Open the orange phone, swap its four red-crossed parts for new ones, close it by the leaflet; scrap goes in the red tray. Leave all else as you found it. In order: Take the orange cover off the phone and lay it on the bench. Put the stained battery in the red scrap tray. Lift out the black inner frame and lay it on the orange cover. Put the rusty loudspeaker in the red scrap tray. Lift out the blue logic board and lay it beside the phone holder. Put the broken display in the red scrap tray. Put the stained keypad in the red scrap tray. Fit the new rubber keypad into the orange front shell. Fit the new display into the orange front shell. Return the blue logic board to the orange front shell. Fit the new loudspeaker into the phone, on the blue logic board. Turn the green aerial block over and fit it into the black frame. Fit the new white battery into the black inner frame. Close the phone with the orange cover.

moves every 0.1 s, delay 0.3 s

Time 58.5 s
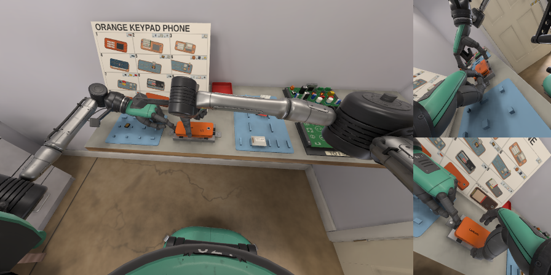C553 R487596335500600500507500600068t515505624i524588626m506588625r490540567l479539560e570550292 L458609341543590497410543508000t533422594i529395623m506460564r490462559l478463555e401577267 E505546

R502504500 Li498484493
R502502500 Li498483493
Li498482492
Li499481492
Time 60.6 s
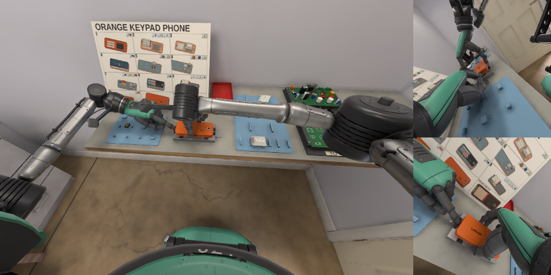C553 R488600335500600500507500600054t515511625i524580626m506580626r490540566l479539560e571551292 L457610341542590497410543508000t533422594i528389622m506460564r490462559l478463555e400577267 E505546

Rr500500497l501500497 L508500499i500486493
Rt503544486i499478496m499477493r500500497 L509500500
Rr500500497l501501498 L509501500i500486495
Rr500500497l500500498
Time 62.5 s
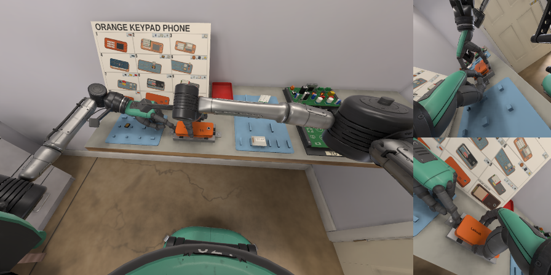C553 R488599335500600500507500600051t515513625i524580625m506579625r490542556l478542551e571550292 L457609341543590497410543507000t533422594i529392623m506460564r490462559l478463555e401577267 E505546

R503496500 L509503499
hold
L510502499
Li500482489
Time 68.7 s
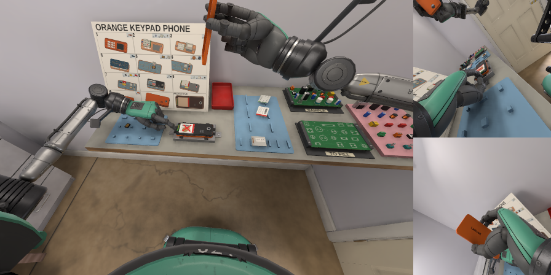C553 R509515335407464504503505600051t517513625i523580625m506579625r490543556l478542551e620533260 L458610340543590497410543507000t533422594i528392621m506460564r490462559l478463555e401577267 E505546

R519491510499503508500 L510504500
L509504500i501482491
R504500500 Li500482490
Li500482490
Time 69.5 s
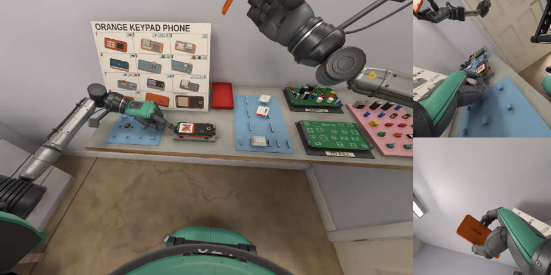C553 R519507342416447514510510599051t516513625i523580625m506579625r490543556l478542551e621536258 L457610341543590497410543507000t533422594i529391623m506460564r490462559l478463555e401577267 E505546

Li500482489
Rt502543486 Li500482489
Li500482488
Li500484489
Li500485490
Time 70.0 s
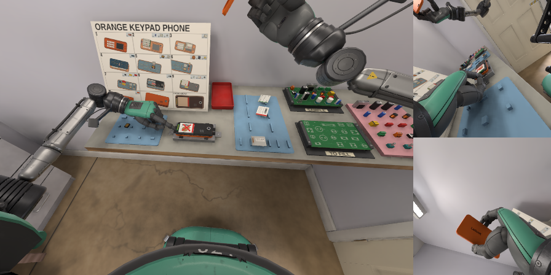C553 R520507342416447514510510599051t516513625i523580625m506579625r490543556l478542551e621536258 L457610340543590497410543507000t533422594i529390623m506460564r490462559l478463555e400577267 E505546

R505500502499500501500 Li500487490
R507501504497499504500
R510503507493498508500 L508501500i501483490
R515506511488496514500 L508501500i500486494
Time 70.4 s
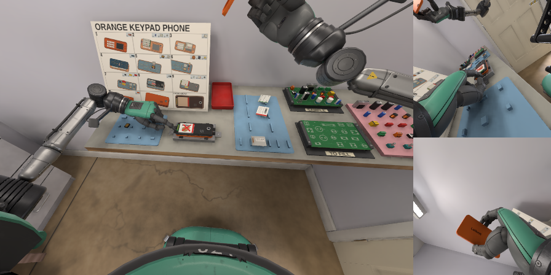C553 R520507343416447514510511599051t514513625i523580625m506580625r490543556l478542551e620536258 L457610340542591497410542507000t533422594i528391620m506460564r490462559l478463555e400577267 E505546

R521511516480494524500 L508501500
R523515518472494531500 L509501500i500486496
R520516515469495533500
R516515511469496531500e503494497 L509502499
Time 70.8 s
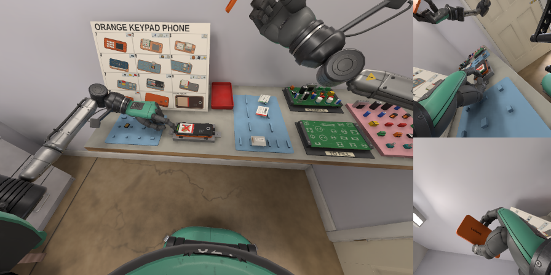C553 R525509346425436519503525597051t514513625i523580625m506580625r490543556l478542551e620539257 L458610340542591497409542507000t533422594i529391618m506460564r490462559l478463555e400577267 E505546

R514515509470496528500
R513515508471497527500 Li499484495
R513516508472498526500 Li500481493
R512518506474498524500 Li499484495
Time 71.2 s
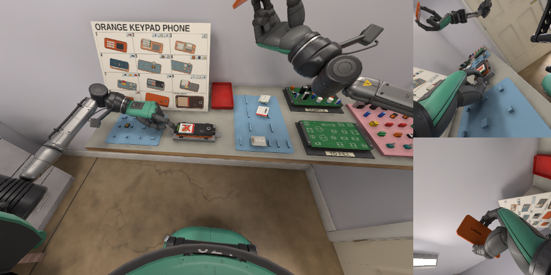C553 R533515353457423547475560576051t514513624i523580625m506580625r490543556l478542551e621539256 L458610340542591497410542507000t533422594i529393620m506460564r490462559l478463555e401577267 E505546

R512519505475498522500 Li500482493
R512521504477499520500 Li500483494
R511522503480500518500e501494497
R510524502482501516500e501496497 Li499483494
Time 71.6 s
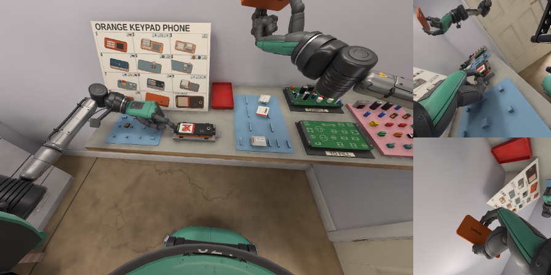C553 R538523357482437575448571547051t514513624i523580625m506580625r490543556l478542551e622536254 L458609340543590497410543507000t533422594i529393621m506460564r490462559l478463555e401577267 E505546

R509522501486502513500e502498497 Li500482492
R506515500491501508500e500502499 L509504500
R504506500e499502500 Li500481490
Re500499500 Li500482490
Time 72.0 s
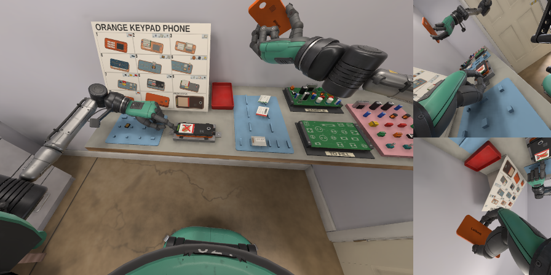C553 R542533359496458591430566527051t514513624i523580625m506580625r490543556l478542551e623535253 L458610341543590497410543507000t533422594i528394623m506460564r490462559l478463555e401577267 E505546

L510503499i499482490
R503501501 Li499482489
L509503499i499482489
R503501500499501501500 Li499482489
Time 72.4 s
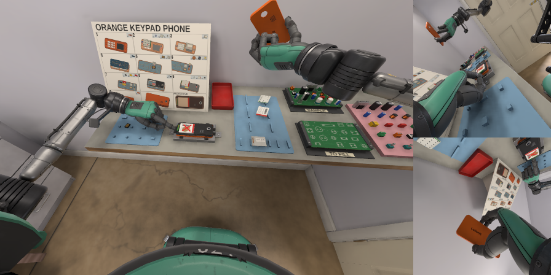C553 R543536359498463593427564524051t514513624i523580625m506580625r490543556l478542551e623535253 L457609341543590497410543507000t533422594i529392623m506460564r490462559l478463555e401577267 E505546

R501504498495502502500 Li499483490
R499507497492503503500 L510502500i500482489
R498511497488504505500 L509502500i500482488
R498513496486505506500 Li500483489
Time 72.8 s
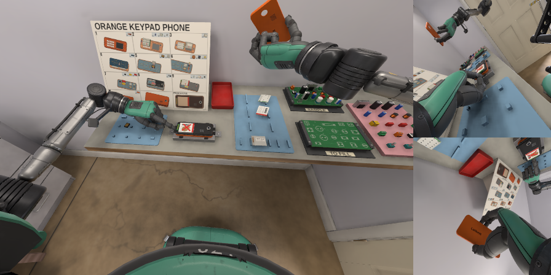C553 R543536359500464593427564524051t514513624i523580625m506580625r490543556l478542551e623535253 L457609340543590497410543508000t533422594i528391623m506460564r490462559l478463555e400577267 E505546

R497514495484506507500 Li500485489
R496514495484506507500 Li500486490
R497514495484505507500 Li500487490
R497513496484505507500 Li500485491
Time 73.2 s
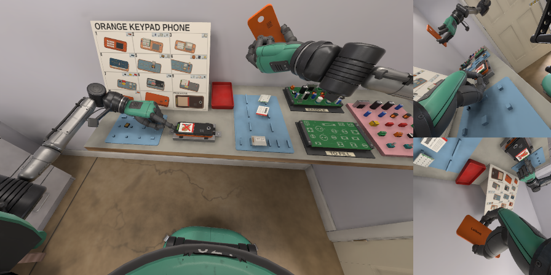C553 R541542357509485599423562516051t514513624i523580625m506580625r490543556l478542551e621533256 L457609340543590497410543508000t533422594i529390623m506460564r490462559l478463555e400577267 E505546

R496513496483506507500 L508501500i499487493
R495514496483506507500 L508501500
R495513496484506506500 L508501500i499487496
R496513496484506506500e491494512 L508501500
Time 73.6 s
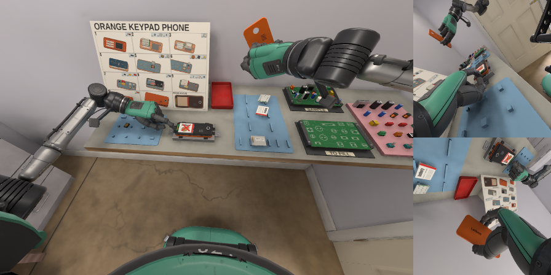C553 R539548355516507598418557509051t514513624i523580625m506580625r490543556l478542551e619531261 L457610340542591497409542507000t533422594i529391618m506460564r490462559l478463555e400577267 E505546

R496514496484506507500e493494510 L509502500
R497514497484506507500 Li500485496
R497514497483505507500
R497513497483505507500
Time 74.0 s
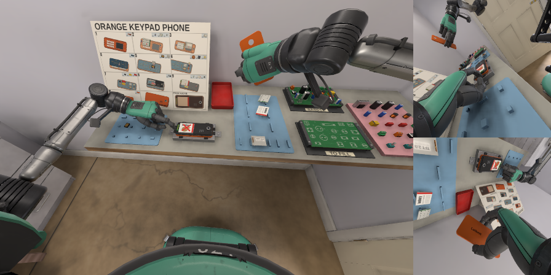C553 R536555353523532592414551504051t514513624i523580625m506580625r490543556l478542551e615529266 L458610340542591497410542508000t533422594i529393619m506460564r490462559l478463555e401577267 E505546

R497514497484506507500 L509503499i500482494
R497514498484506507500
R498514498484506507500 Li499483494
R498514498484506507500
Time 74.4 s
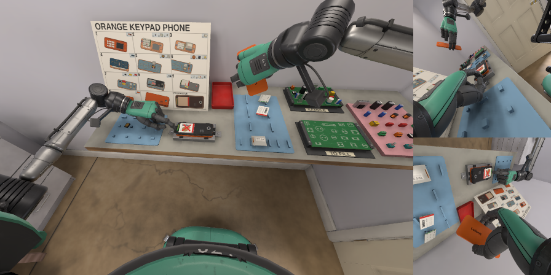C553 R534563351526559577409541499051t514513624i523580625m506580625r490543556l478542551e612529270 L458609340543590497410543507000t533422594i529394621m506460564r490462559l478463555e401577267 E505546

R498515498484505507500
R498515499484505507500 L509504500i500482493
R498515499484506507500 Li500481492
R497516499484506507500
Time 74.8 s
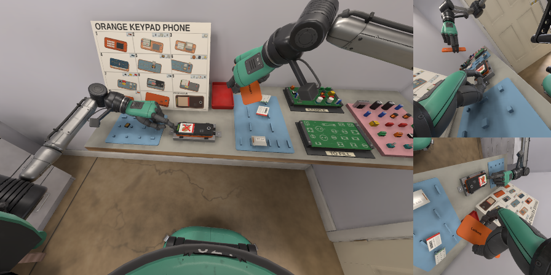C553 R532569349525576560405532499051t514513624i523580625m506580625r490543556l478542551e609531274 L458609340543590497410543507000t533422594i528394622m506460564r490462559l478463555e401577267 E505546

R496520499484505506500e490506508 L510504499i499483492
R496524499484506507500e489507509 L510503499i500482490
R495528499484506507500i500478496 L510503500i500482490
R494530500484505507500
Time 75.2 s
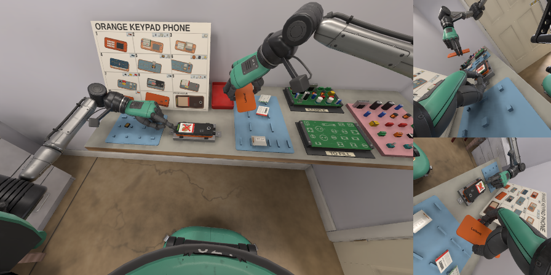C553 R529578347520591535402522500051t514513624i523580625m506580625r490543556l478542551e605534278 L458609340543590497410543507000t533422594i528392623m506460564r490462559l478463555e401577267 E505546

R494529501485505507500 L510503500i500482489
R495527500487505506500 L509503499
R497525500490504504500 Li499482489
R499522500494502503500 L510502499i499483489
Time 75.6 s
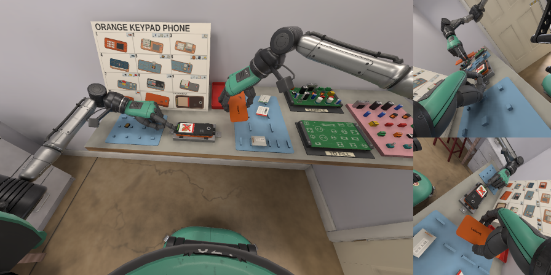C553 R525590346513599511401512504051t514513624i525579626m506580625r490543556l478542551e599540281 L457610341543590497410543507000t533422594i529391623m506460564r490462559l478463555e401577267 E505546

R501519500 Li500483488
R502514500
R502508500500501500500 L509502500i500485489
R502504500 L508501500i500486491
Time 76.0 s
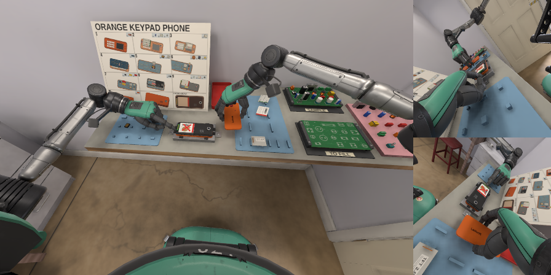C553 R523599346509600500401509507051t514513624i525579626m506580625r490543556l478542551e596545283 L457610340543590497410543507000t533422594i529390623m506460564r490462559l478463555e401577267 E505546

Li500484492
Rt505544486 L508500499i499485493
L509500499i499485494
Li500485495
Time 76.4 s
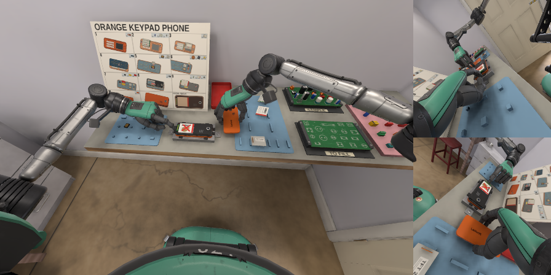C553 R523603346509600500401509508051t514513624i525579626m506580625r490543556l478542551e595546282 L457610340542591497409542508000t533422594i529391618m506460564r490462559l478463555e400577267 E505546

L509501500i500482494
Li500483495
Li500482493
L510502499i500484494
